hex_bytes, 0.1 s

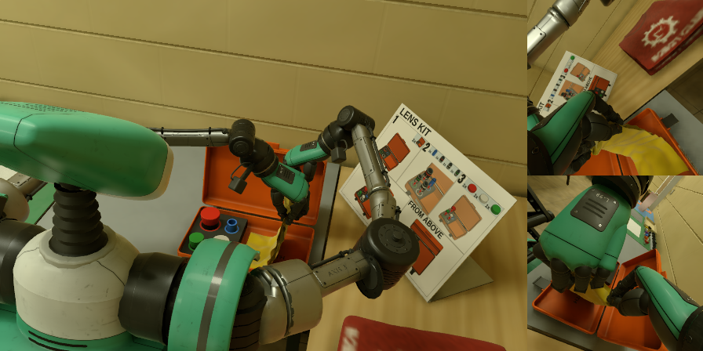R 116 774 964, -1 100 -5, -97 0 25, 0, tips 13 46 123, 21 47 124, 5 53 127, -13 47 122, -28 49 109. L 93 775 872, 3 99 16, -97 0 24, 0, tips 13 -40 125, 21 -50 125, 7 -51 126, -13 -47 122, -28 -49 110. Base. Camera 950, 3 60 80, 100 -5 0

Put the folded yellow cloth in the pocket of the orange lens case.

7FD78E86E7FF7E6801FFF80080080080080080080080080080080080080080080081B78A867800800800FFF800800800800800800800800800800800800800800800800800800
